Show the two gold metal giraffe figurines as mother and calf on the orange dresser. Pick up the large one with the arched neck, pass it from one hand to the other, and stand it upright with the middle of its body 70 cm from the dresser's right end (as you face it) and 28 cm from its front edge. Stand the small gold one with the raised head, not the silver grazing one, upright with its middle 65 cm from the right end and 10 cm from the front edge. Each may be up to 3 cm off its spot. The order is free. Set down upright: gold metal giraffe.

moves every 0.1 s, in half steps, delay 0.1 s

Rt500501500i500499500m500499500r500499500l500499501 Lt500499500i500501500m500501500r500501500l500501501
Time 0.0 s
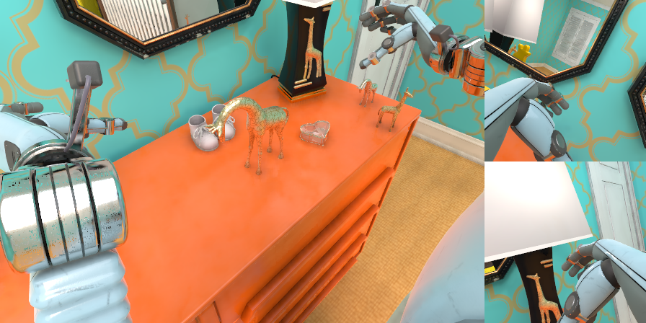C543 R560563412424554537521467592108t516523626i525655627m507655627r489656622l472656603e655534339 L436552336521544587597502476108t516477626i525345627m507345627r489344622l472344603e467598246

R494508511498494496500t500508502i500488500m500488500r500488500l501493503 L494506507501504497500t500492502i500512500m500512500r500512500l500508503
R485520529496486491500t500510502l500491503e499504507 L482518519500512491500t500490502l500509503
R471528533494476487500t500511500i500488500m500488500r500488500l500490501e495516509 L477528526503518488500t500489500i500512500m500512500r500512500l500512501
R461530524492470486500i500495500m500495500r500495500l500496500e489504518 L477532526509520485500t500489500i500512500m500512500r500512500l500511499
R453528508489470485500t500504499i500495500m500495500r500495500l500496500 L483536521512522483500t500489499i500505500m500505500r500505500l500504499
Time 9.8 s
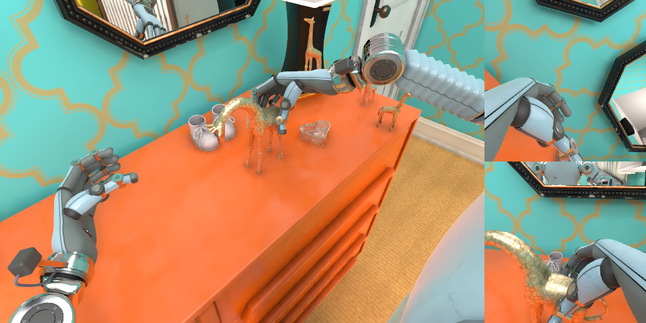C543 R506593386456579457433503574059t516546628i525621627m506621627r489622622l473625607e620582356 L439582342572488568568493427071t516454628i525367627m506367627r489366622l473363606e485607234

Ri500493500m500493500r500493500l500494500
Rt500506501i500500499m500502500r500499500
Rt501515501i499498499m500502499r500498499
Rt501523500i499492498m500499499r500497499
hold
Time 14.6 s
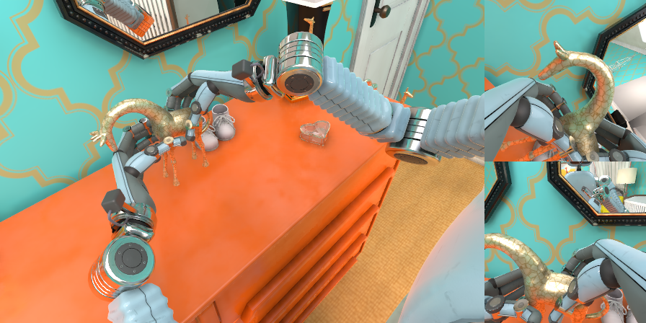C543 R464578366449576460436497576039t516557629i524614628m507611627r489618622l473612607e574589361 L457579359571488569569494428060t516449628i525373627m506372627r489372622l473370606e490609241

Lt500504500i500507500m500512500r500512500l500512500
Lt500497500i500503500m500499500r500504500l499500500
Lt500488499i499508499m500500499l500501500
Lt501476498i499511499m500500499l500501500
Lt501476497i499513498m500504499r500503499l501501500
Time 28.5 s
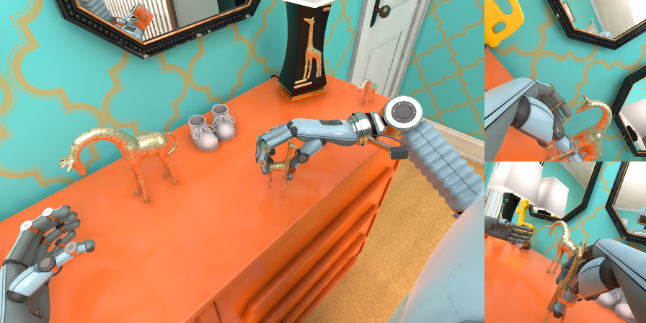C543 R507604356456585470410459515030t516569627i525616628m506614628r488607623l472610606e604609313 L426591316570486570570497429070t516454628i525368627m506368627r489367623l473364606e485605221

R413500445501488502500e470504520
R421502448501490502500e470502520
R430504453500492500500e476500524
R442506458500494500500t503517497i498480496e475500518
R451506465500494500500e473502508
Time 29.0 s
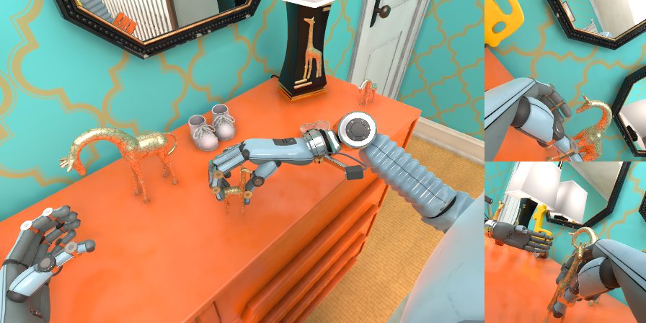C543 R486604342459585466409458505030t516569627i525616628m506614628r488607623l472610606e596610319 L426591316570486570570497429070t516454628i525368627m506368627r489367623l473364606e485605221

R462504473500496500500e480500514
R471504480499498498500e495496522
R487502491e501496517
R497500497
R500500500
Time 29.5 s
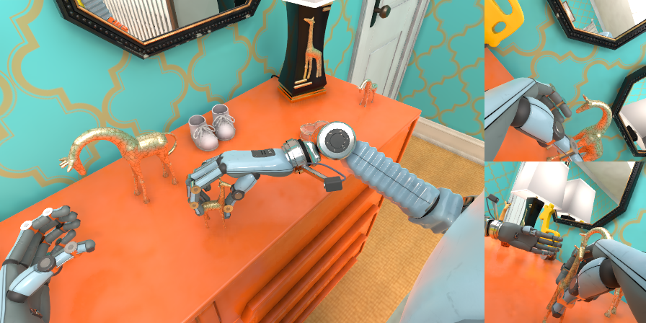C543 R478605336461585465409459503030t516568627i525616628m506614628r488607623l472610606e592610323 L426591316571486570570497429070t516454628i525368627m506368627r489367623l473364606e485605221

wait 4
R500500500
hold
hold
hold
R501506502502500499500
R502514504504500498500
R501520502503500497500
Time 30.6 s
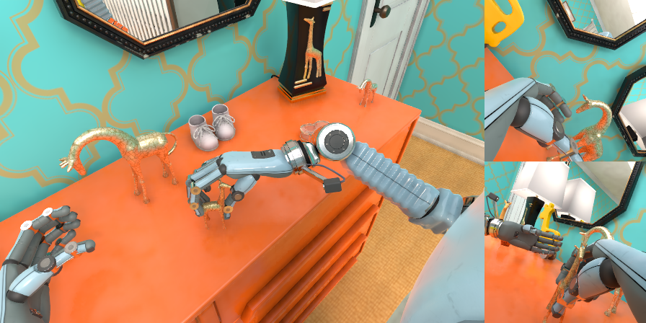C543 R478607337461586466409459502030t516568627i525616628m506614628r488607623l472610606e592610323 L426591316571486570570497429070t516454628i525368627m506368627r489367623l473364606e485605221

R502518499
R502514499
R500512500
hold
hold
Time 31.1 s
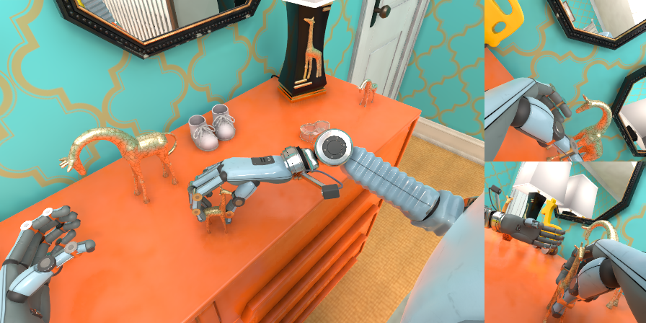C543 R478611337462586466408460502030t516569627i525616628m506614628r488607623l472610606e593610322 L426591316571486570570497429070t516454628i525368627m506368627r489367623l473364606e485605221

R500504500t502513497i498485497m500492498
Rt501504499i499495499m500497499
Rt500499499i500501500m500501500r500501500l500501500
Rt500497499i500503500m500503500r500504500l500504500
Rt500496500i500504500m500505500r500506500l500506500
Rt500481501i500516500m500513500r500516501l500519500
Rt500476501i499520499m500519499r500517501l500521500
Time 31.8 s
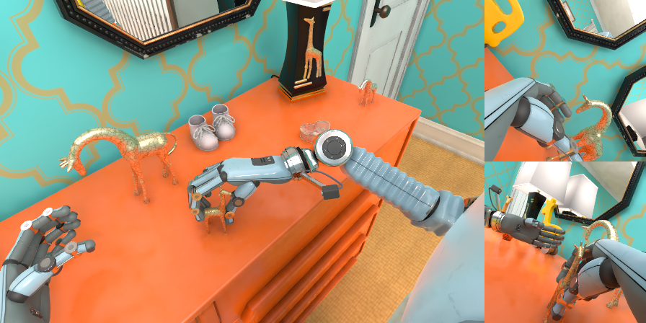C543 R478611337462586466408460502038t516564627i526620628m506618628r488610623l472613606e593610322 L426591316571486570570497429070t516454628i525368627m506368627r489367623l473364606e485605221

Rt500481500m500511499r500516500
Rt500494500i499503499r500510499
Rt500502500i500494500m500498500l500502500
Ri500493500
hold
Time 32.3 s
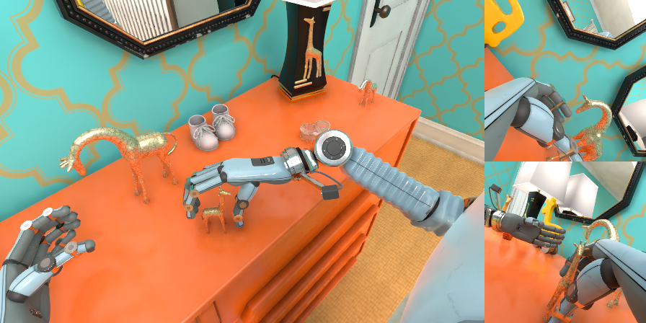C543 R478611337462586466408460502073t516544628i525636627m506632627r488631623l472634606e593610322 L426591316571486570570497429070t516454628i525368627m506368627r489367623l473364606e485605221

R503496501i500498500
R508482507
R513464514
R519450527
R526440539
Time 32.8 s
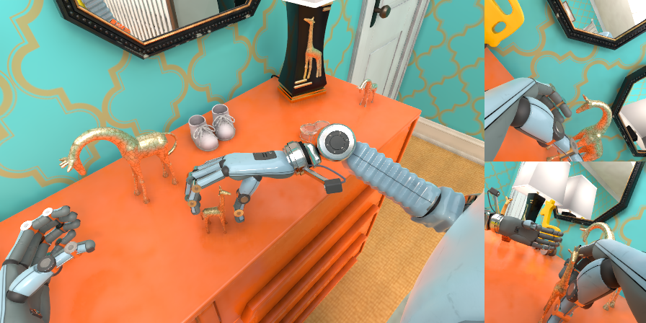C543 R480607338462586466408460502069t516546628i525631627m506632627r488632623l472635606e593610324 L426591316571486570570497429070t516454628i525368627m506368627r489367623l473364606e485605221

R541440541e514486540
R552446538e526486532
R556452532e530484528
R552458527e529484524
R543464522
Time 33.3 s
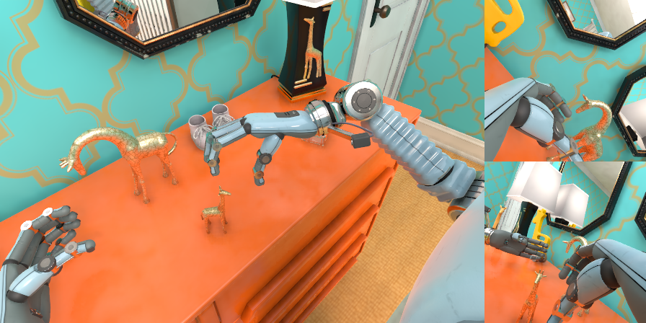C543 R491592348462586466408460502069t516546628i525631627m506632627r488632623l472635606e599606334 L426591316571486570570497429070t516454628i525368627m506368627r489367623l473364606e485605221

R535470519
R528476514
R523482512
R511490506
hold
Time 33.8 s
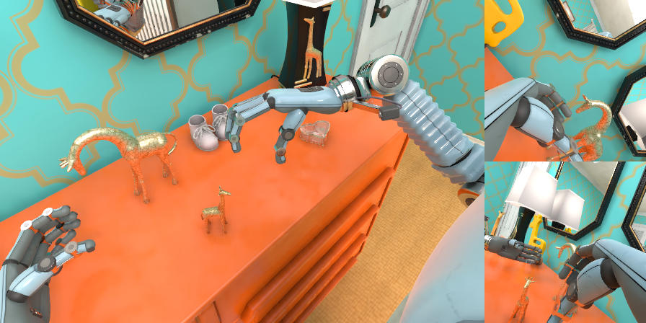C543 R500584353462586466408460502069t516546628i525631627m506632627r488632623l472635606e604602338 L426591316571486570570497429070t516454628i525368627m506368627r489367623l473364606e485605221

hold
R500500500
hold
hold
hold
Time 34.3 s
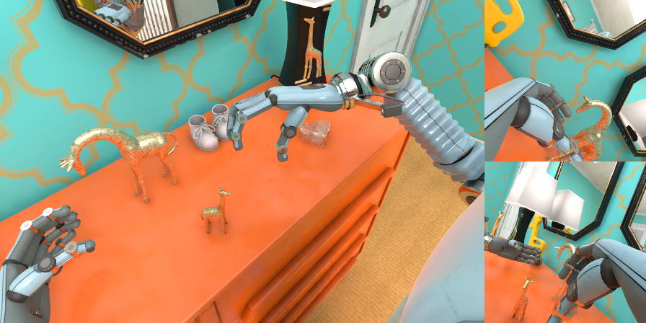C543 R501584353462586466408460502069t516546628i525631627m506632627r488632623l472635606e604602339 L426591316571486570570497429070t516454628i525368627m506368627r489367623l473364606e485605221

hold
hold
hold
hold
hold
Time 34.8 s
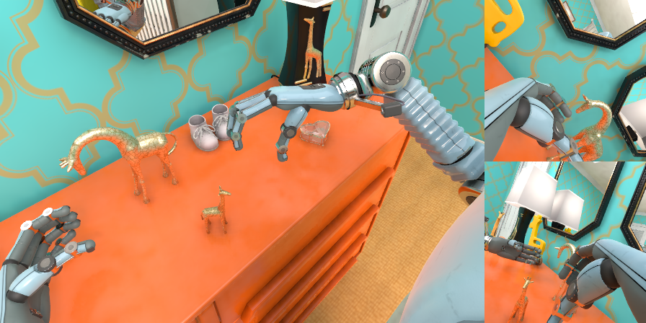C543 R501584353462586466408460502069t516546628i525631627m506632627r488632623l472635606e604602339 L426591316571486570570497429070t516454628i525368627m506368627r489367623l473364606e485605221

done
